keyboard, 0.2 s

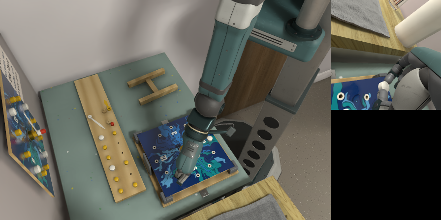R 48 757 331, -14 99 1, -42 -5 -91, 5, tips 18 32 106, 18 61 108, 7 44 68. Base. Camera 840, 0 80 60, 100 1 0

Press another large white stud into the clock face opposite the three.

> d28 f18 w9 q2 x2
